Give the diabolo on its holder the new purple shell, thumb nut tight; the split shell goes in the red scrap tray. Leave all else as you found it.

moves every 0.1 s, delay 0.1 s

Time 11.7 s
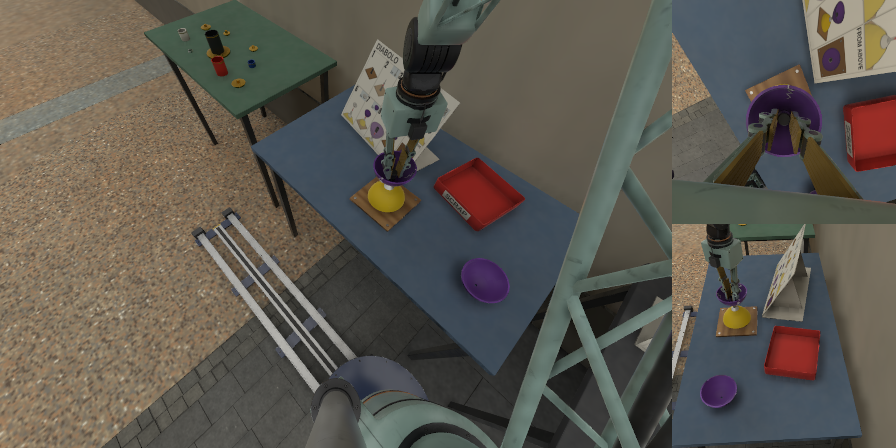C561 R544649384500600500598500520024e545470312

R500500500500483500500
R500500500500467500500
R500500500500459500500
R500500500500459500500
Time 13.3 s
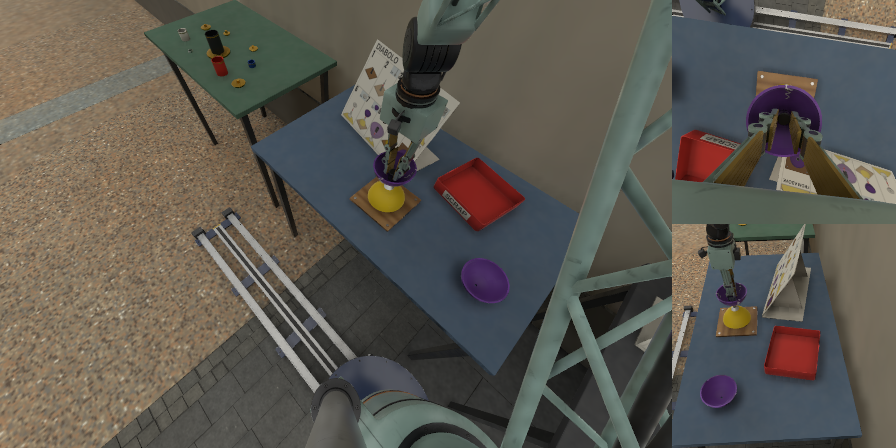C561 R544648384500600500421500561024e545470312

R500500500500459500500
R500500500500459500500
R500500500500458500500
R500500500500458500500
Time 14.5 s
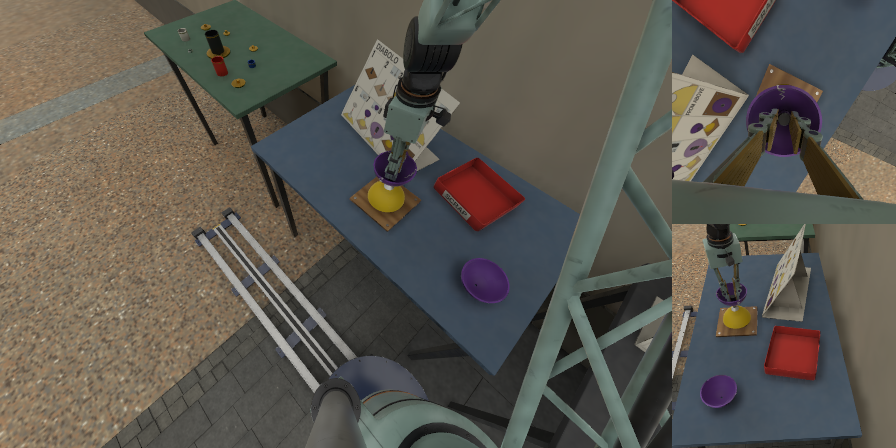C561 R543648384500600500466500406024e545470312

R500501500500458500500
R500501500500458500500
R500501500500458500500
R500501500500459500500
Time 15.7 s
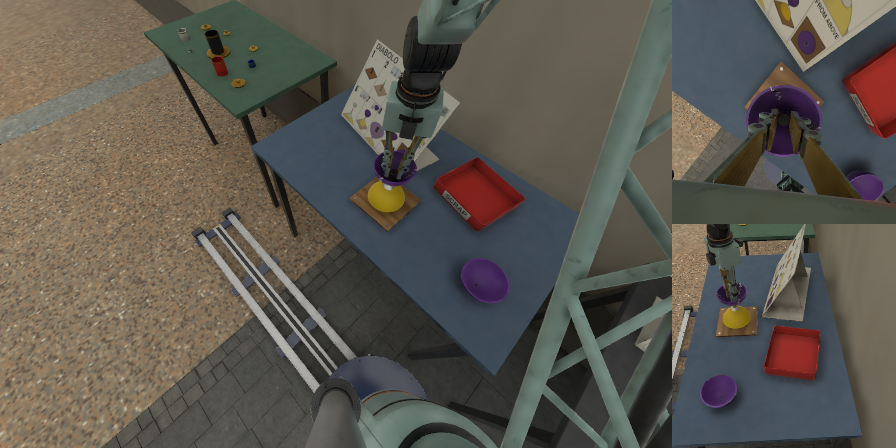C561 R543648384500600500599500483024e545470312

hold
R500501500500501500511
hold
hold
hold
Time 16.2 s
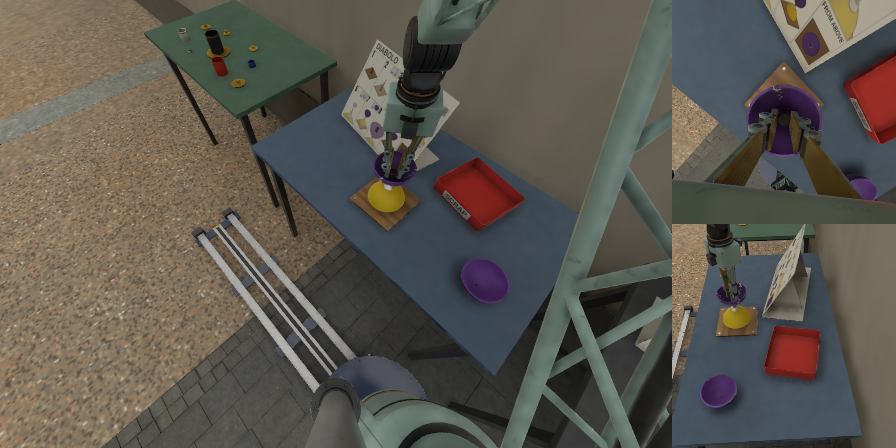C561 R543648384500600500599500483029e545471312

hold
R500500500500512500500
R500500500500529500500
R500500500500540500500
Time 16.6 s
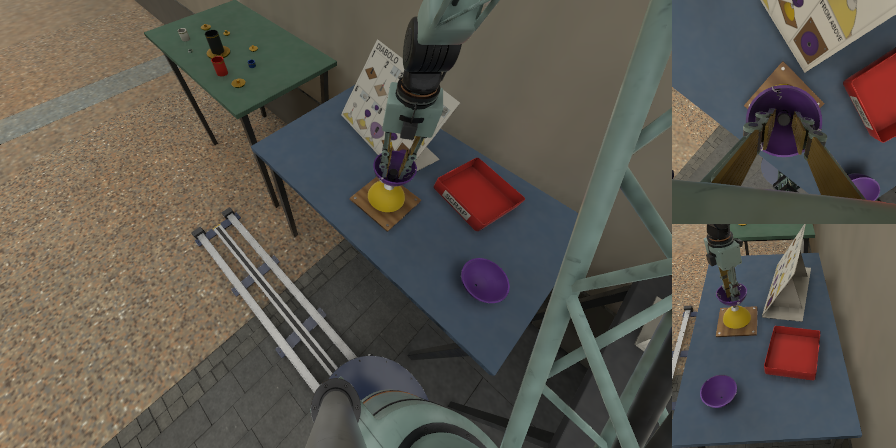C561 R543649384500600500596500471035e545471312

R500500500500542500500
R500500500500542500500
R500500500500542500500
R500500500500541500500
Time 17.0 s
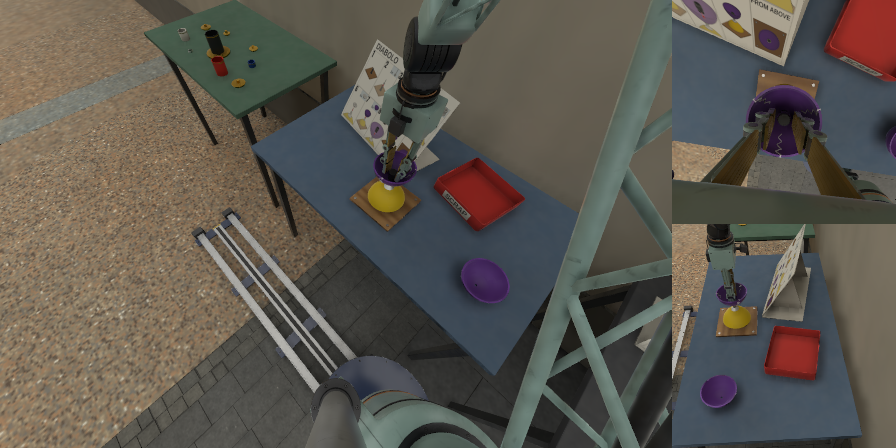C561 R543649384500600500560500420035e545470312

R500500500500541499500
R500500500500542499500
R500500500500542500500
R500500500500541500500
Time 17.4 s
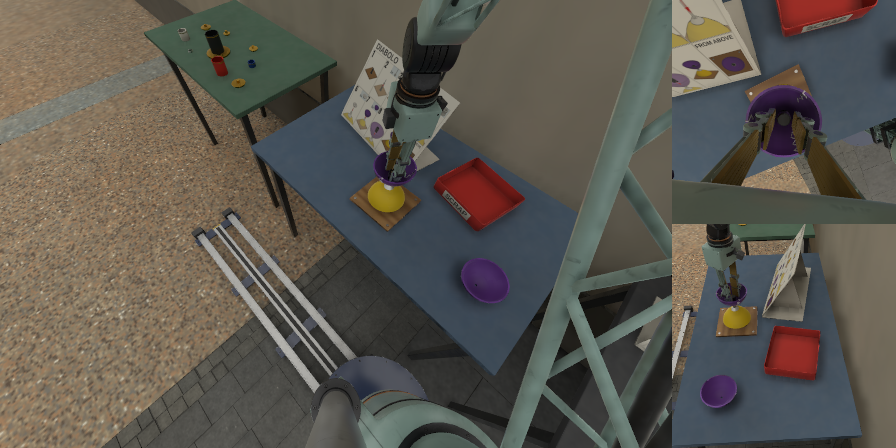C561 R543649384500600500502500400035e545470312

R500500500500541500500
R500500500500542500500
R500500500500542500500
R500500500500541500500
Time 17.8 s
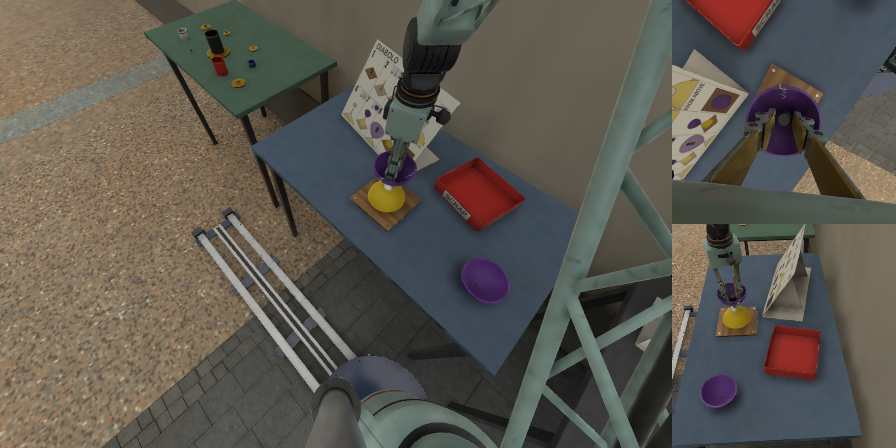C561 R544649384500600500443500418035e545470312

R500500500500541500500
R500500500500542500500
R500500500500542500500
R500500500500541500500
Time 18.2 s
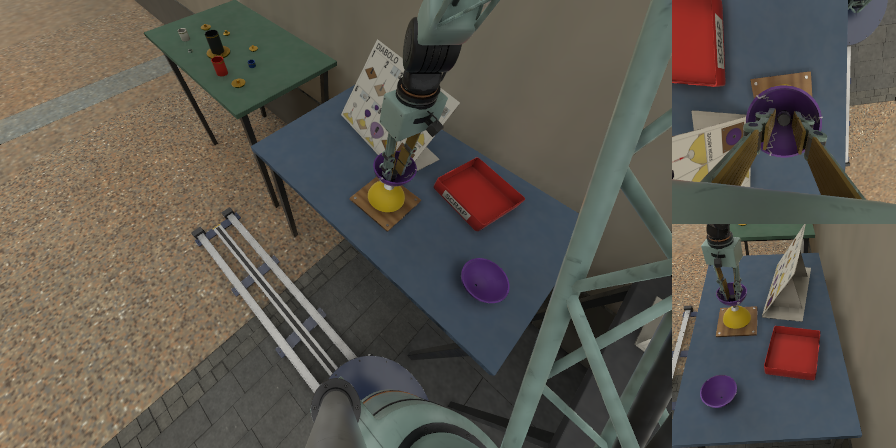C561 R543649384500600500406500467035e545470312

R500500500500541500500
R500500500500542500500
R500500500500542500500
R500500500500541500500
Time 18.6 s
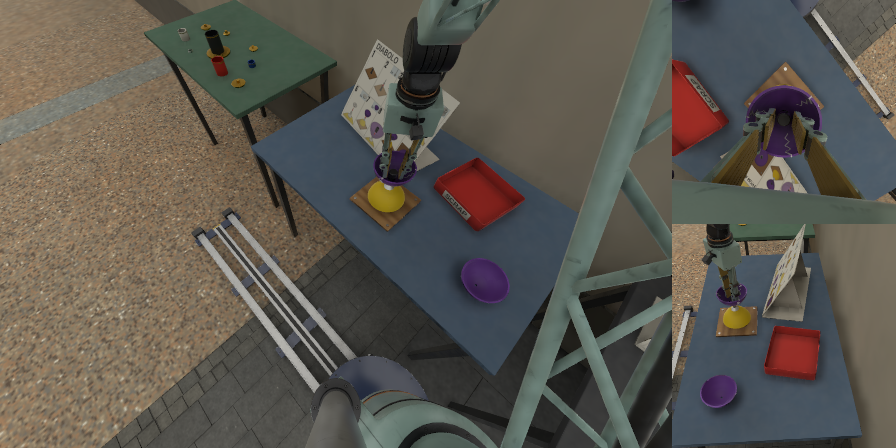C561 R544649384500600500404500528035e545470312

R500500500500541500500
R500500500500541500500
R500500500500542500500
R500500500500542500500
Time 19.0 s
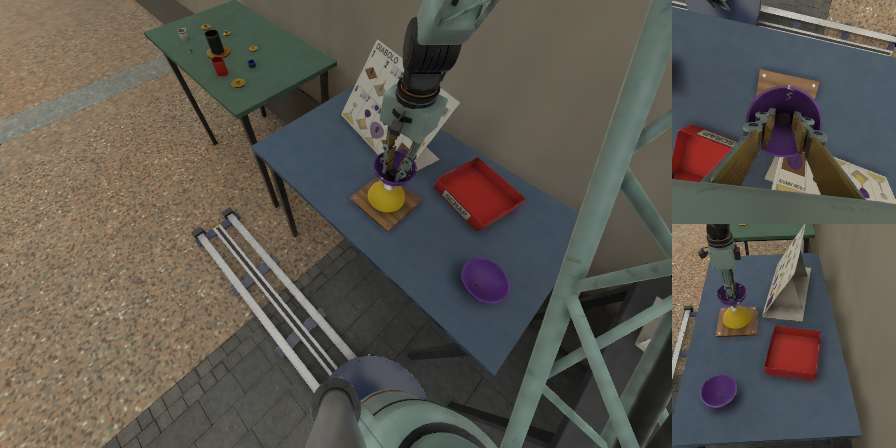C561 R544649384500600500438500579035e545470312

R500500500500541500500
R500500500500541500500
R500500500500542500500
R500500500500542500500
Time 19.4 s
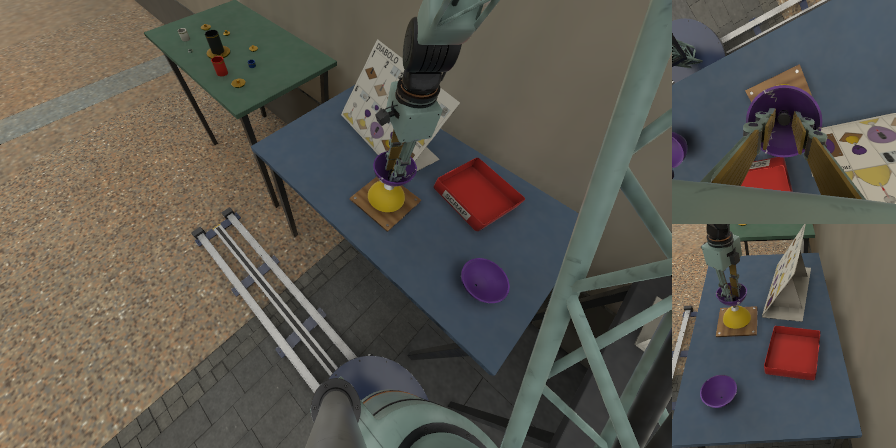C561 R544649384500600500496500600035e545470312

R500500500500541500500
R500500500500541500500
R500500500500542500500
R500500500500542500500
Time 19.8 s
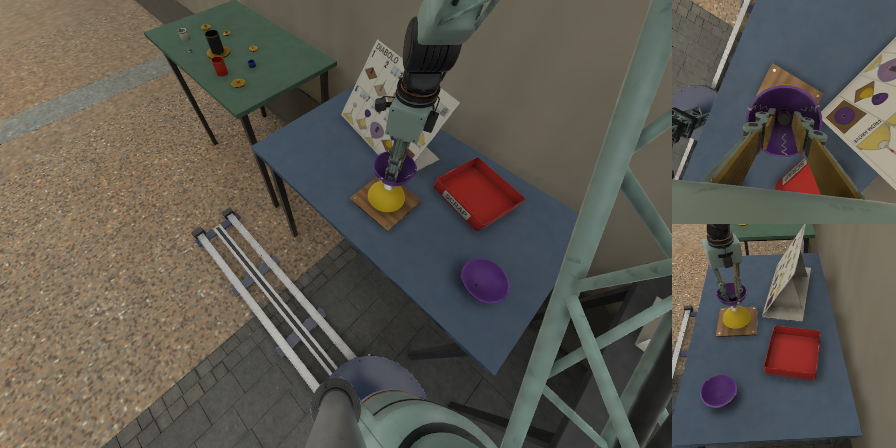C561 R544649384500600500556500583035e545470312

R500500500500541500500
R500500500500541500500
R500500500500540500500
R500500500500526500500
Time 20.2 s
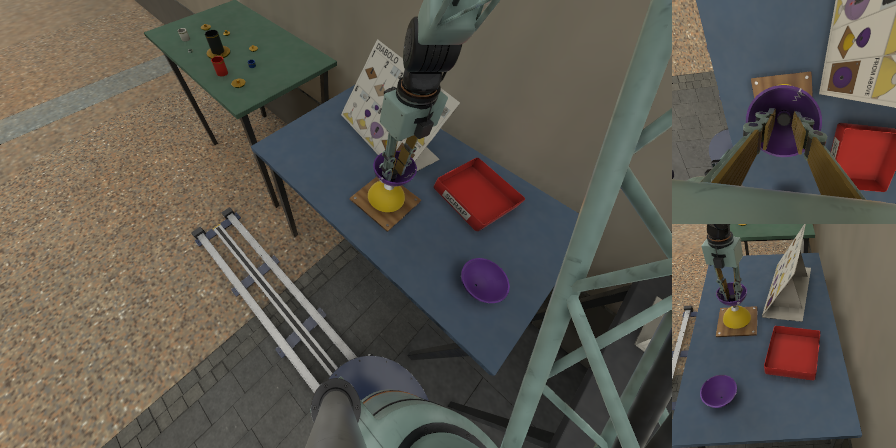C561 R544649384500600500594500535035e545470312

hold
R500500500500501500500
hold
hold
R500500500500499500465
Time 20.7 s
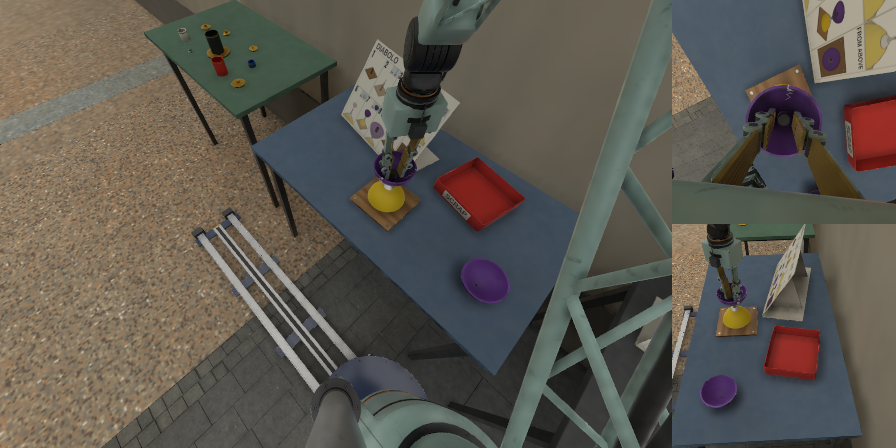C561 R544649384500600500598500520035e545470312

hold
hold
hold
R500500500500499500500
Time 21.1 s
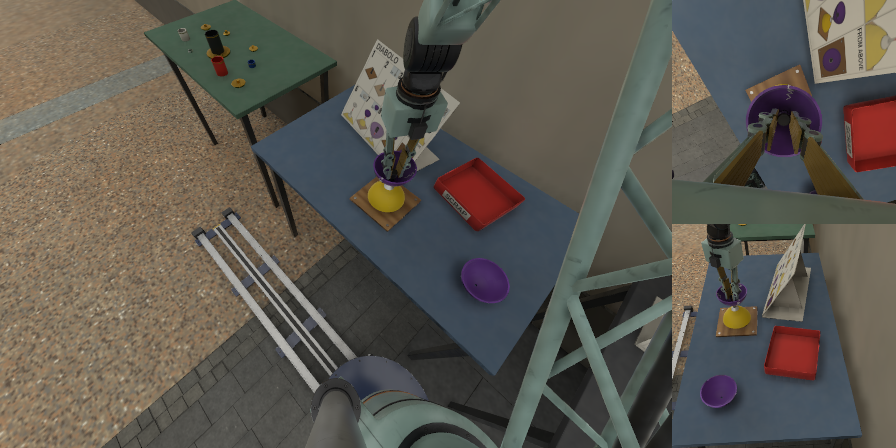C561 R544649384500600500598500520024e545470312

R500500500500485500500
R500500500500468500500
R500500500500460500500
R500500500500459500500
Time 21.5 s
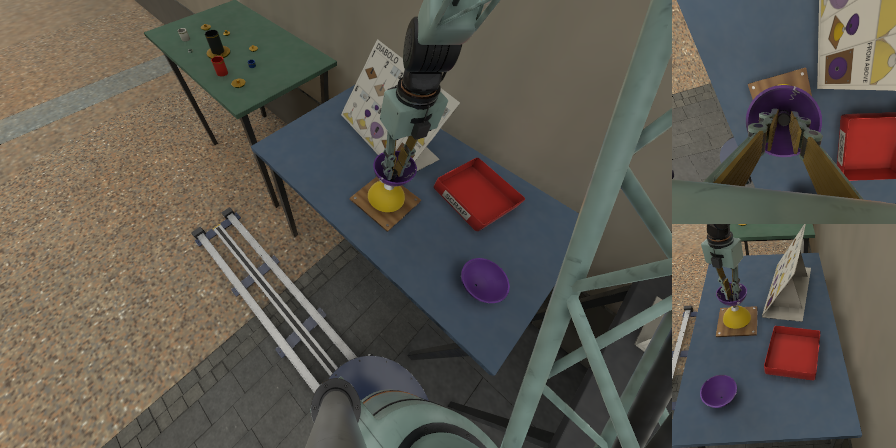C561 R544649384500600500587500549024e545470312

R500500500500458500500
R500500500500458500500
R500500500500459500500
R500500500500459500500
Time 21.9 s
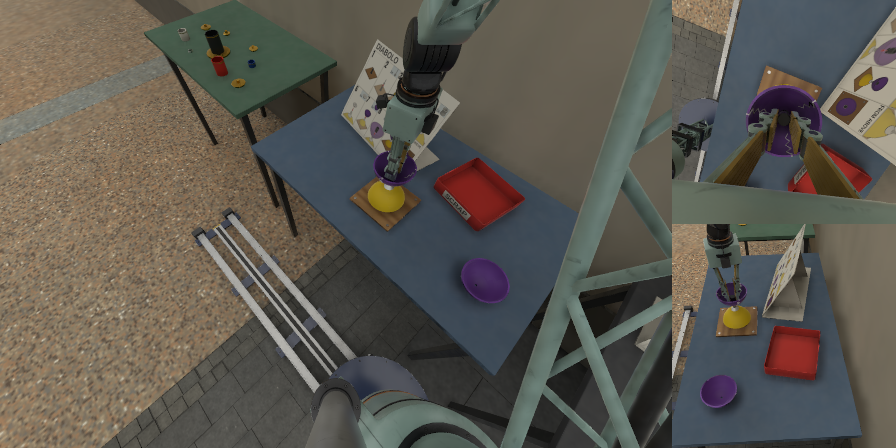C561 R544649384500600500542500591024e545470312

R500500500500458500500
R500500500500458500500
R500500500500458500500
R500500500500459500500
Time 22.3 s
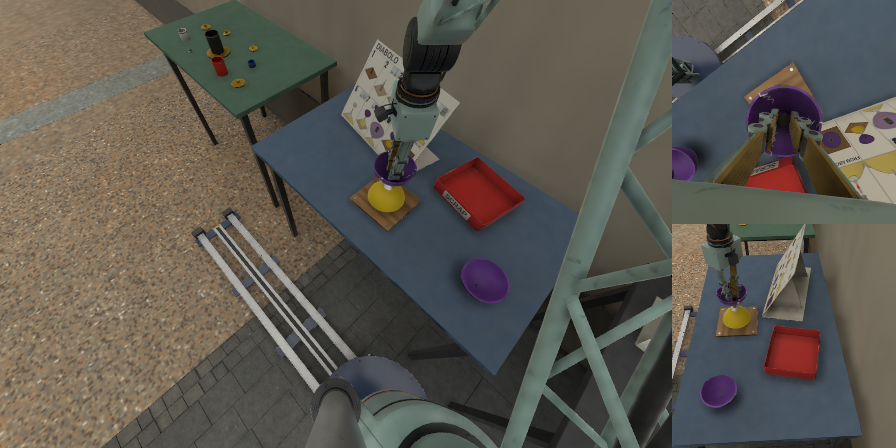C561 R544649384500600500480500598024e545470312

R500500500500459500500
R500500500500458500500
R500500500500458500500
R500500500500459500500
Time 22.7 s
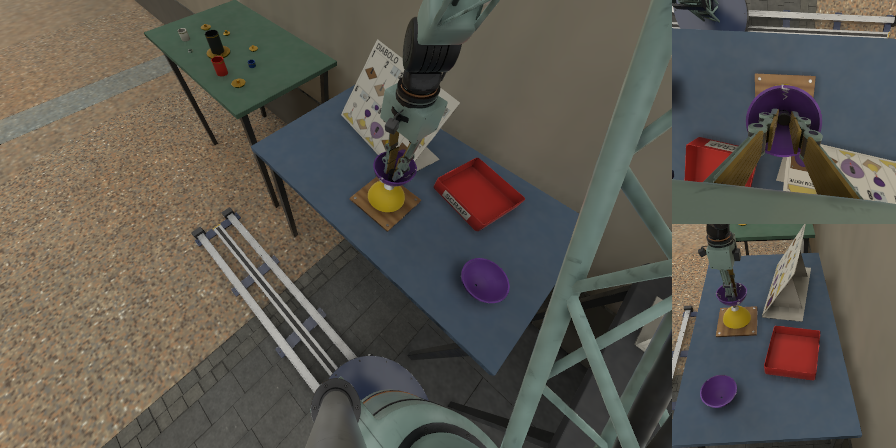C561 R544649384500600500427500568024e545470312

R500500500500459500500
R500500500500459500500
R500500500500458500500
R500500500500458500500
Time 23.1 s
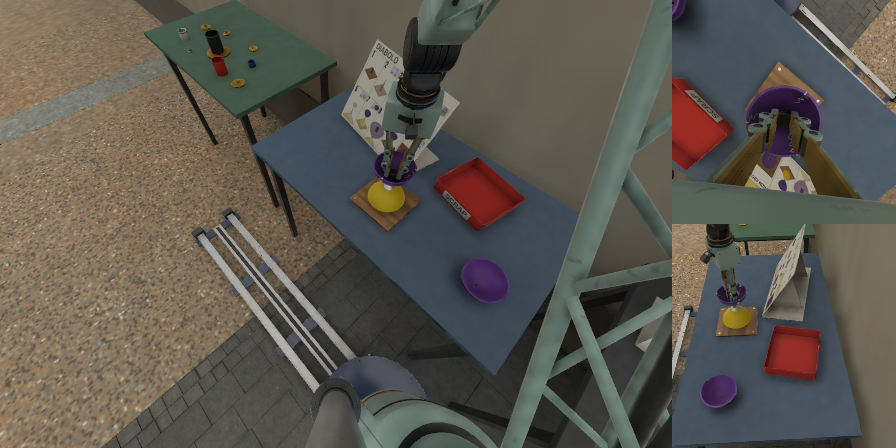C561 R544649384500600500401500513024e545470312

R500500500500459500500
R500500500500459500500
R500500500500458500500
R500500500500458500500
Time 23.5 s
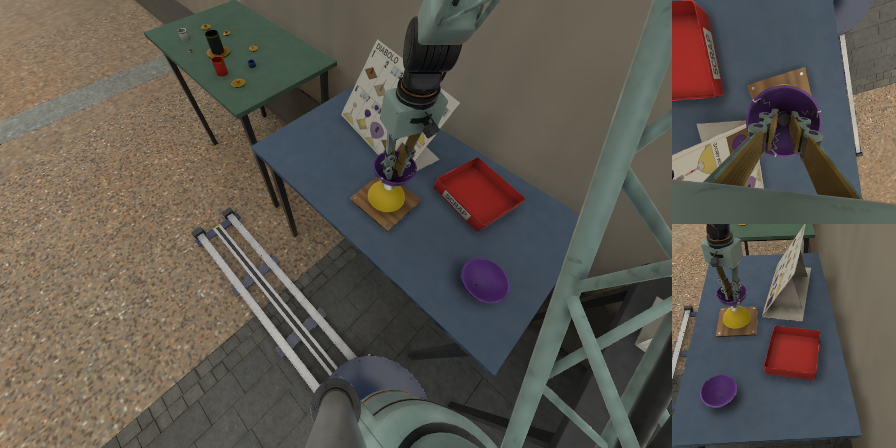C561 R544648384500600500412500452024e545470312

R500500500500459500500
R500500500500459500500
R500500500500458500500
R500500500500458500500
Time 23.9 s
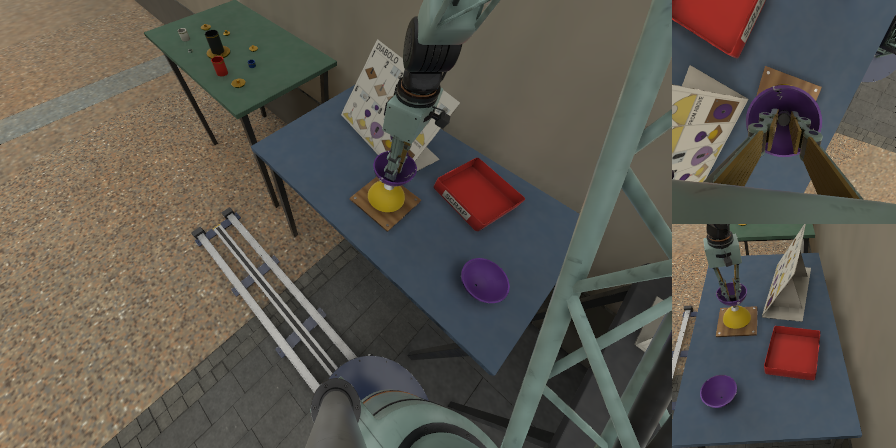C561 R543648384500600500450500414024e545470312

R500500500500459500500
R500500500500459500500
R500500500500458500500
R500500500500458500500
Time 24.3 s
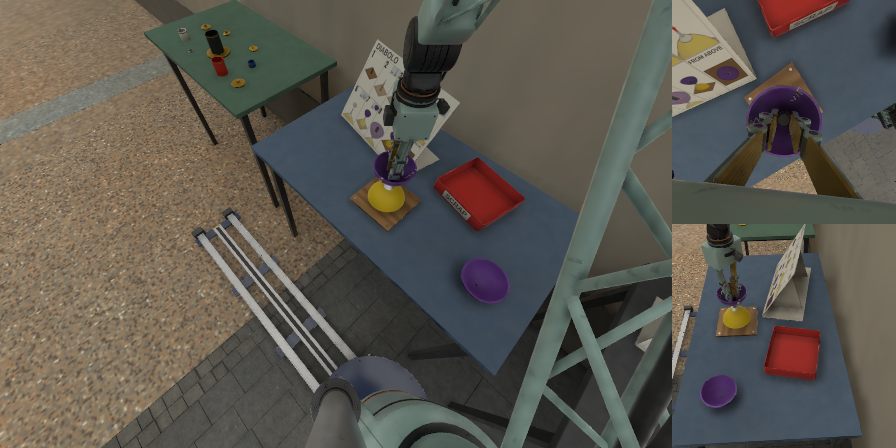C561 R543648384500600500518500402024e545470312

R500500500500459500500
R500501500500459500500
R500501500500459500500
R500501500500458500500
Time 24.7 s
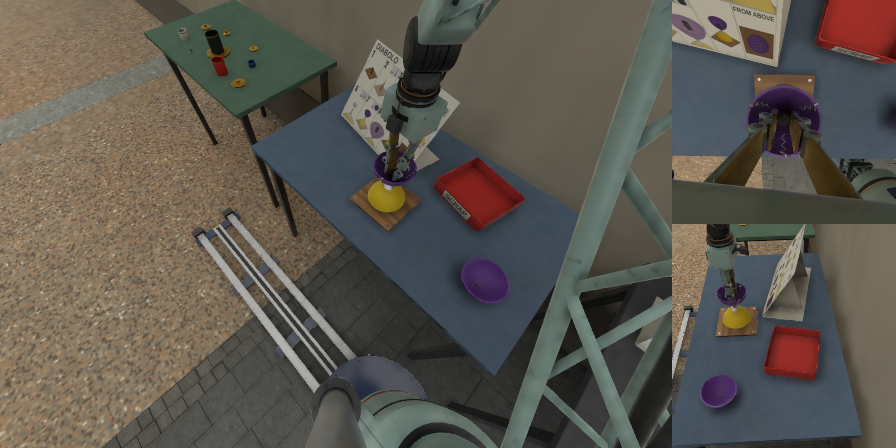C561 R543648384500600500572500430024e545470312

R500501500500458500500
R500501500500462500500
R500501500500478500500
R500501500500493500500
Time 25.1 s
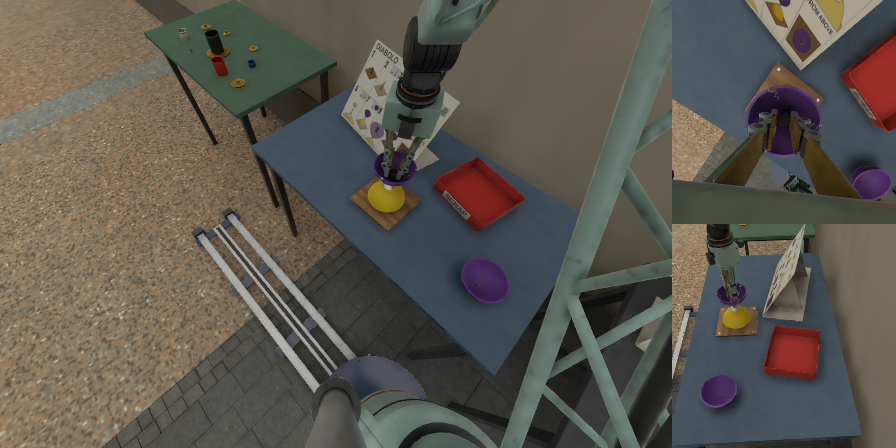C561 R543648384500600500598500480024e545470312

hold
hold
R500501500500500500511
hold
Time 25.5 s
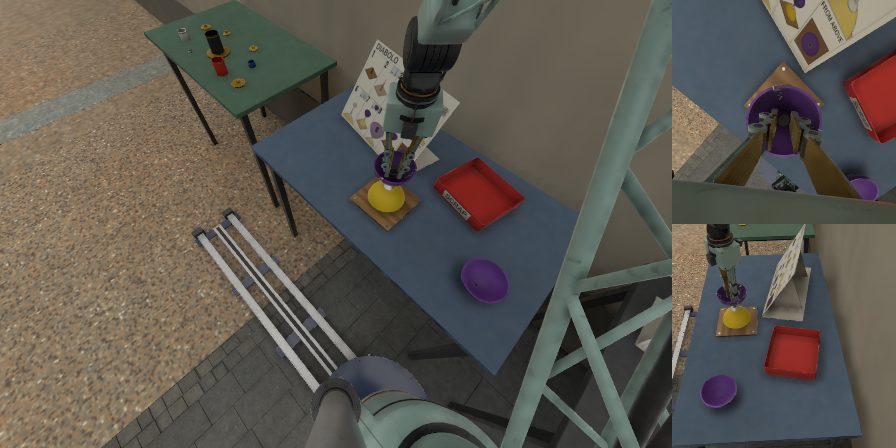C561 R543648384500600500599500483024e545470312

hold
hold
R500499500500505500500
R500500500500520500500
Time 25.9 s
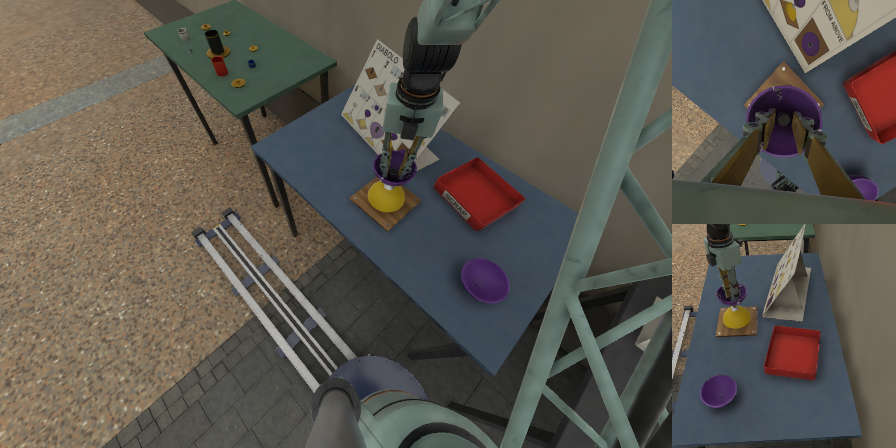C561 R543649384500600500598500482035e545471312

R500500500500534500500
R500500500500541500500
R500500500500542500500
R500500500500541500500
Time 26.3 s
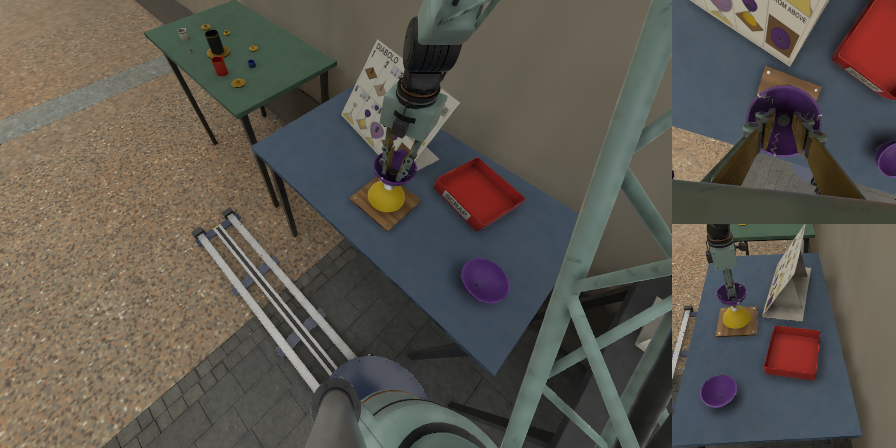C561 R543649384500600500572500431035e545470312

R500500500500541500500
R500500500500542500500
R500500500500542500500
R500500500500541500500
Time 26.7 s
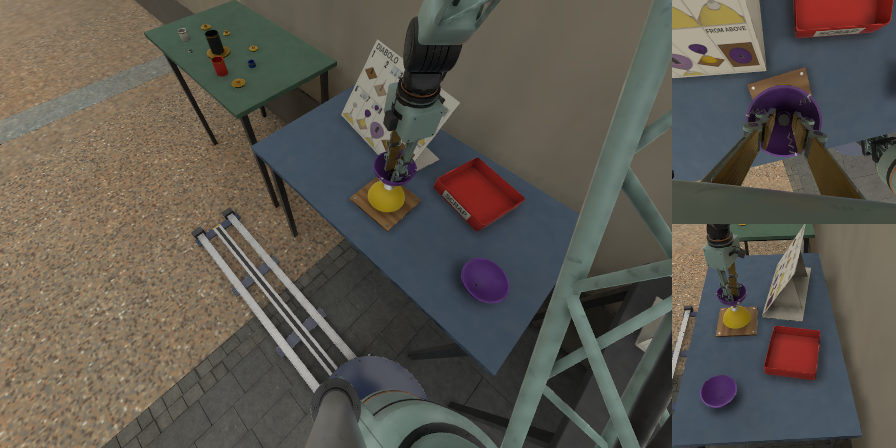C561 R543649384500600500518500402035e545470312

R500500500500541500500
R500500500500541500500
R500500500500541500500
R500500500500542500500
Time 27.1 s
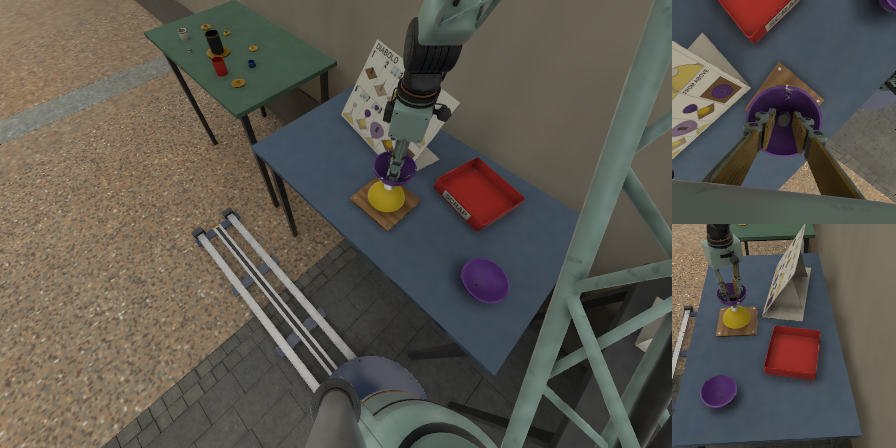C561 R544649384500600500458500409035e545470312

R500500500500542500500
R500500500500541500500
R500500500500541500500
R500500500500542500500
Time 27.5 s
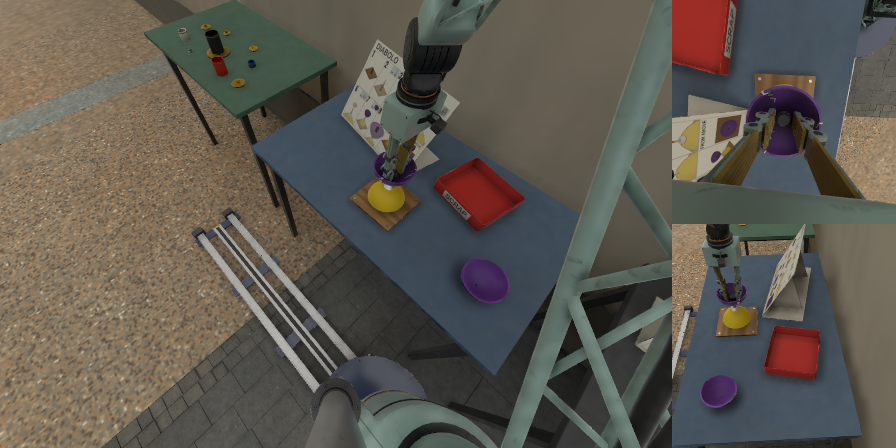C561 R544649384500600500413500451035e545470312

R500500500499542500500
R500500500500541500500
R500500500500541500500
R500500500500541500500
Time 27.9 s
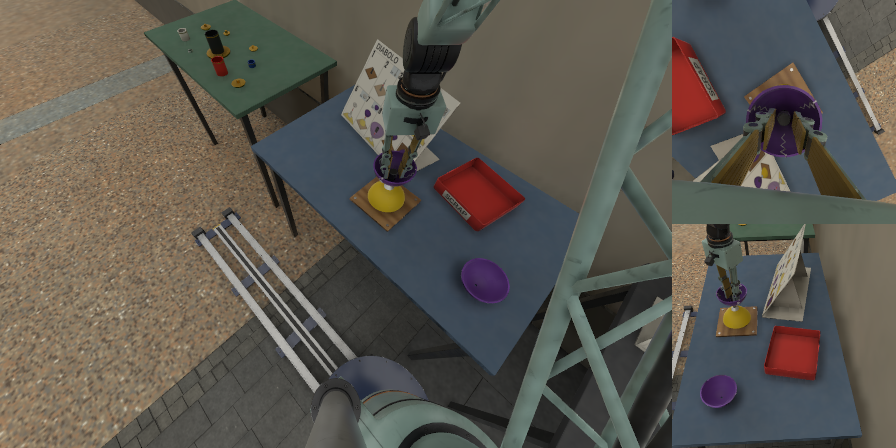C561 R544649384500600500401500511035e545470312

R500500500500541500500
R500500500500541500500
R500500500500542500500
R500500500500542500500
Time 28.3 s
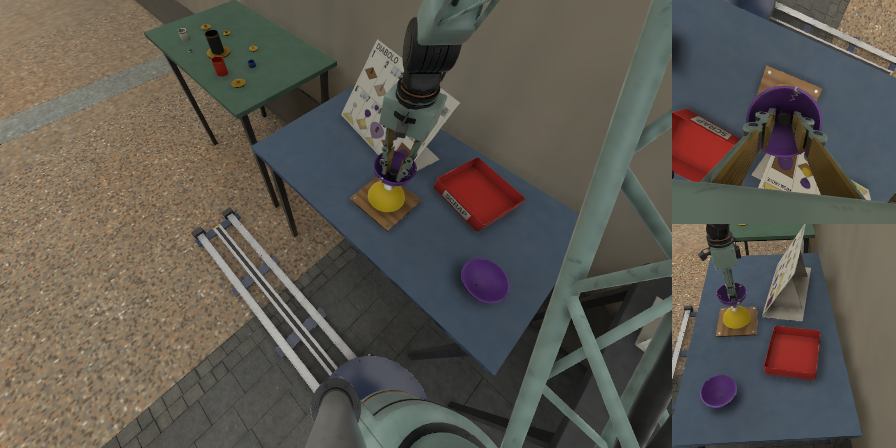C561 R544649384500600500426500567035e545470312

R500500500500541500500
R500500500500541500500
R500500500500542500500
R500500500500542500500
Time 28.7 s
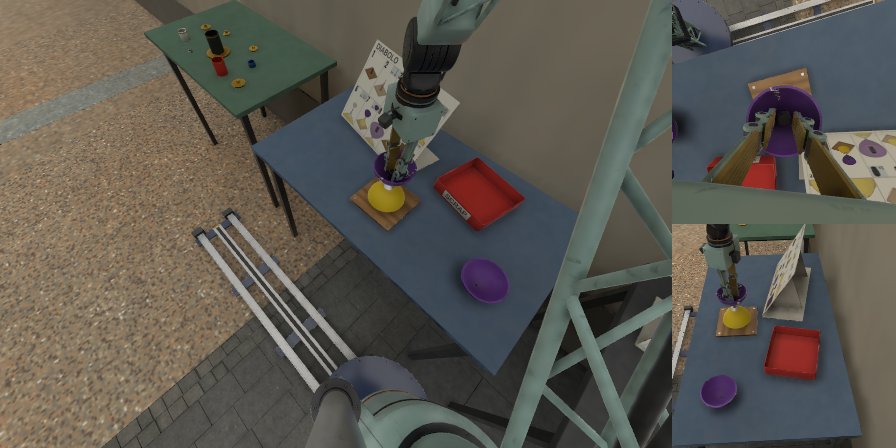C561 R544649384500600500479500598035e545470312

R500500500500541500500
R500500500500541500500
R500500500500541500500
R500500500500542500500
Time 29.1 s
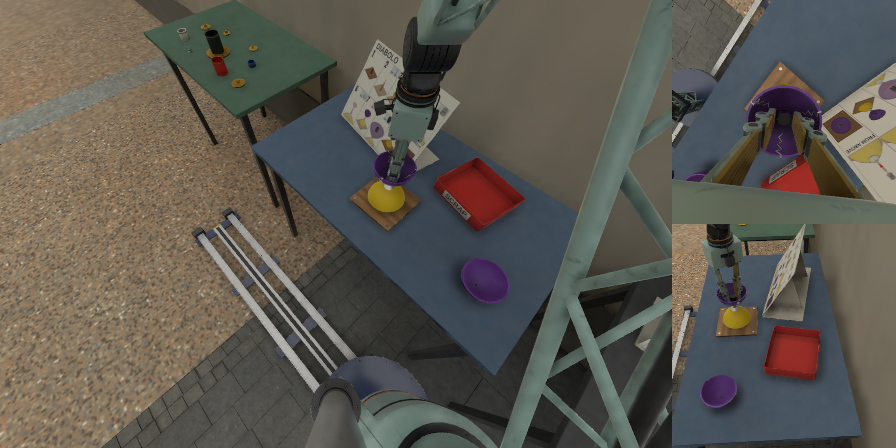C561 R544649384500600500540500592035e545470312

R500500500500542500500
R500500500500541500500
R500500500500541500500
R500500500500541500500
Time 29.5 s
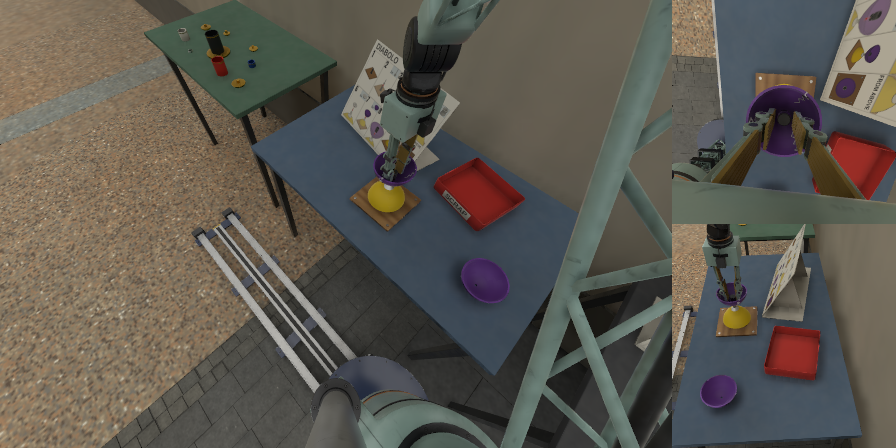C561 R544649384500600500586500551035e545471312

R500500500500535500500
R500500500500519500500
R500500500
hold
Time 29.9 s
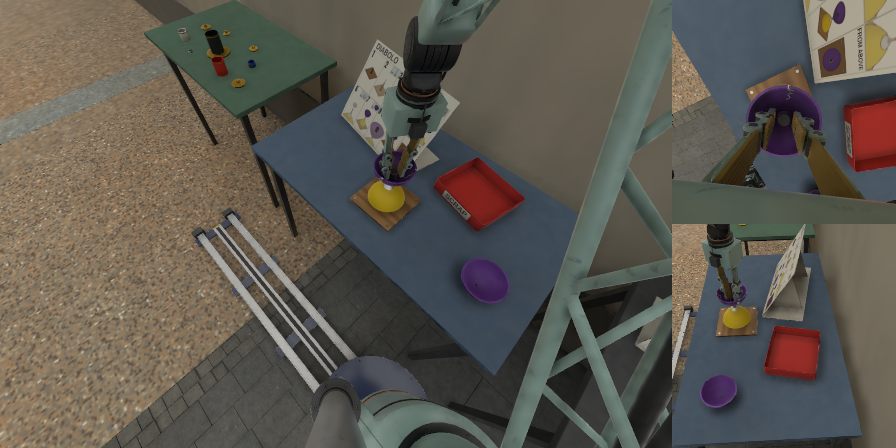C561 R544649384500600500598500520035e545471312

hold
R500500500500500500465
hold
hold
hold
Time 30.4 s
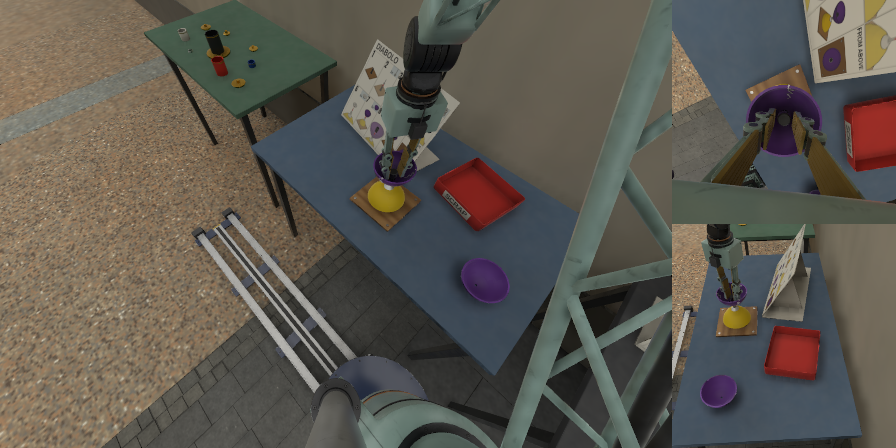C561 R544648384500600500598500520032e545470312

hold
hold
R500500500501493500500
R500500500501477500500
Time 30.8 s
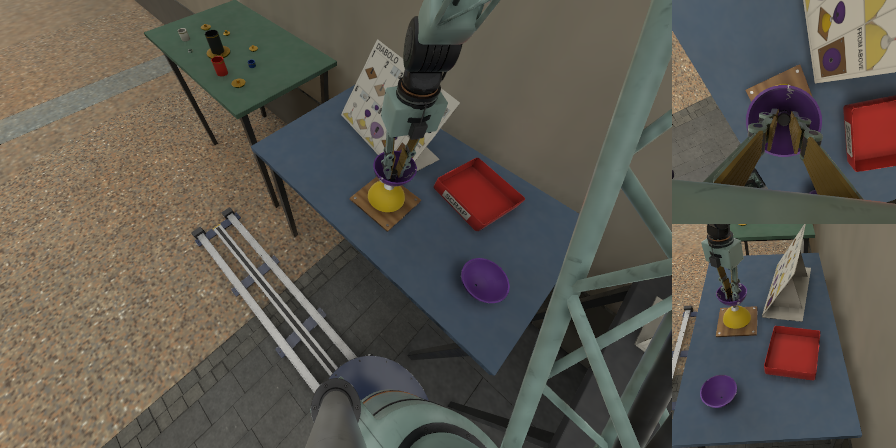C561 R544648384500600500598500521024e545470312

R500500500500464500500
R500500500500459500500
R500500500500459500500
R500500500500459500500
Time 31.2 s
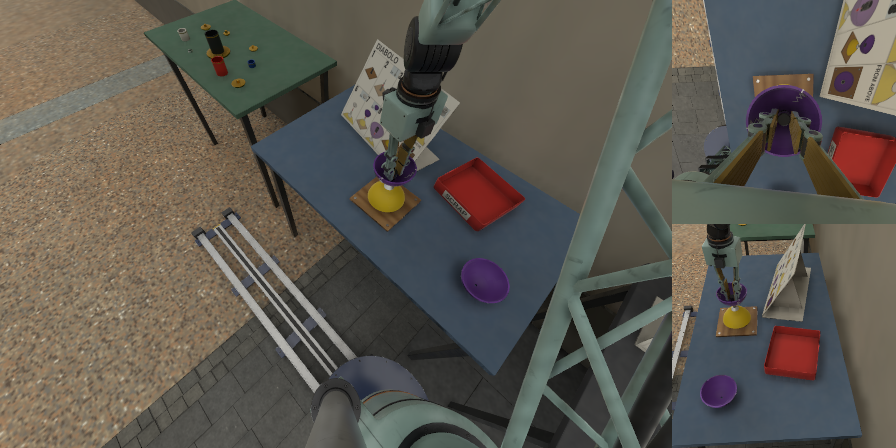C561 R544648384500600500574500567024e545470312

R500500500500459499500
R500500500500458500500
R500500500500458500500
R500500500500459500500
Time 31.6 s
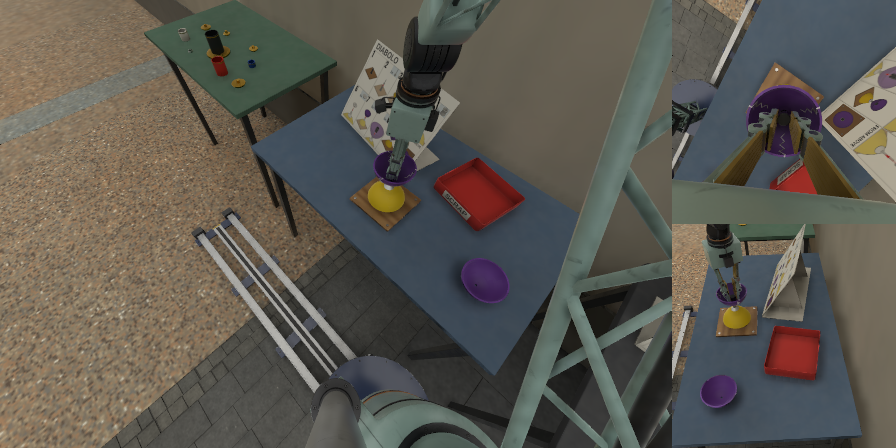C561 R544648384500600500528500596024e545470312

R499500500501459500500
R500500500500458500500
R500500500500458500500
R500501500500459500500
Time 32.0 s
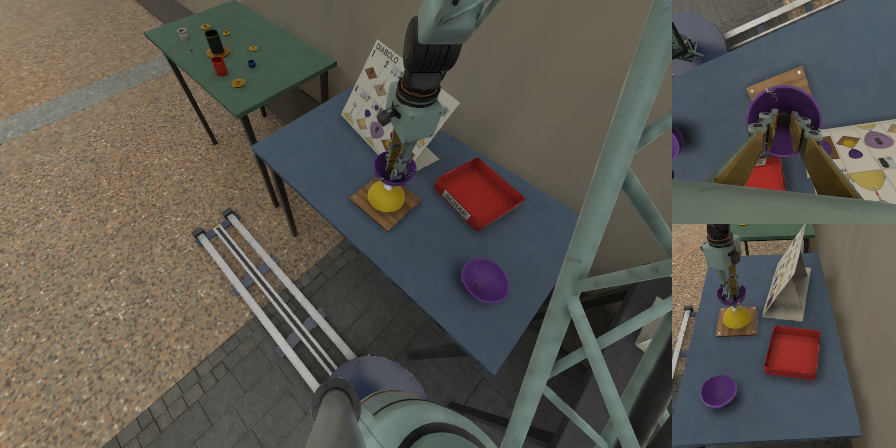C561 R544648384500600500459500591024e545470312

R500501499500459500500
R500501499500458500500
R500501500500458500500
R500501500500459500500
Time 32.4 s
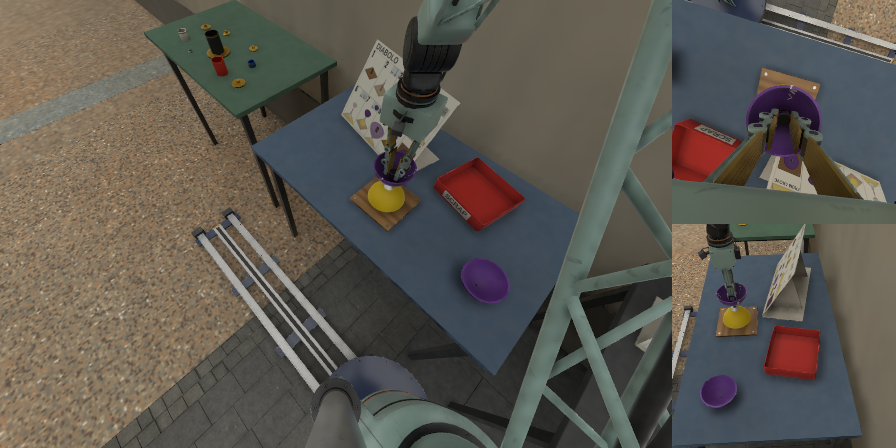C561 R544648384500600500414500550024e545470312

R500501500500459500500
R500501500500459500500
R500501500500458500500
R500501500500458500500
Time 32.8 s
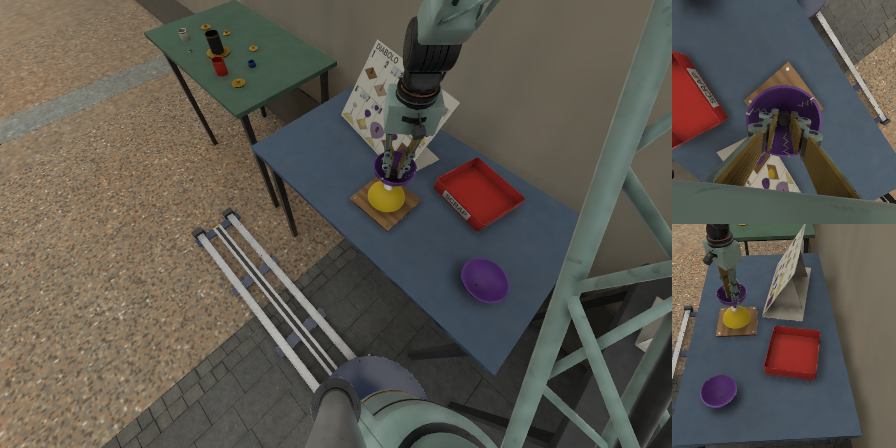C561 R544648384500600500400500491024e545470312

R500501500500459500500
R500501500500459500500
R500501500500458500500
R500501500500458500500
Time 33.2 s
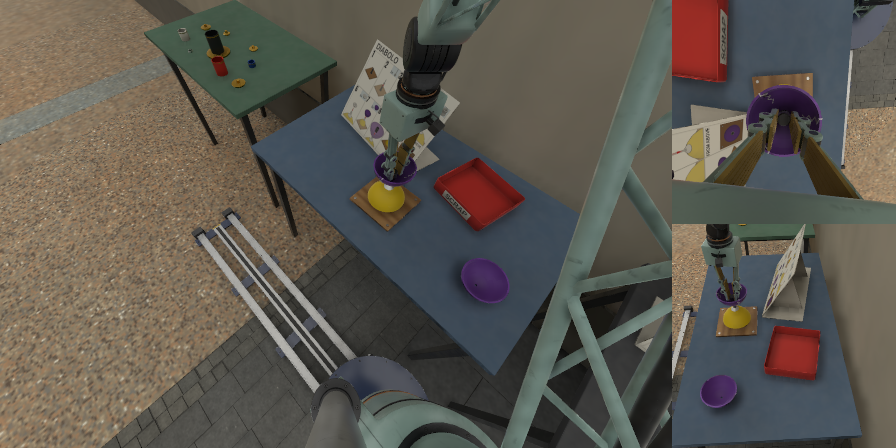C561 R544648384500600500420500440024e545470312

R500501500500459500500
R500501500500459500500
R500501500500459500500
R500501500499459500500
